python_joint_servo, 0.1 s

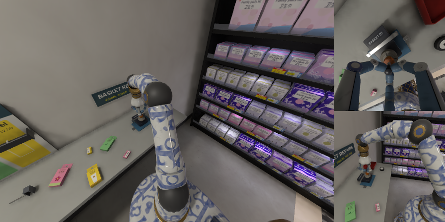R joints 35 34 21 79 -12 69 143, 552 -194 108, 1 -1 -100, -92 -40 0, 8, tips 0 -14 132, 9 6 132, -9 6 132. Torso joints 479. Base. Camera 0 91 651, 53 -53 -66, -71 -71 0
arm.servo_j([0.607, 0.592, 0.359, 1.372, -0.216, 1.208, 2.503])
arm.gripper.move(0.008)
arm.move_thumb(0.000, -0.014, 0.132)
arm.move_index(0.009, 0.006, 0.132)
arm.move_middle(-0.009, 0.006, 0.132)
torso.move(0.479)
base.move(0.000, 0.000, 0.000)

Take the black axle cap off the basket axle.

arm.servo_j([0.607, 0.587, 0.359, 1.368, -0.214, 1.216, 2.501])
arm.gripper.move(0.000)
arm.move_thumb(0.000, -0.004, 0.124)
arm.move_index(-0.006, -0.004, 0.119)
arm.move_middle(0.006, -0.004, 0.120)
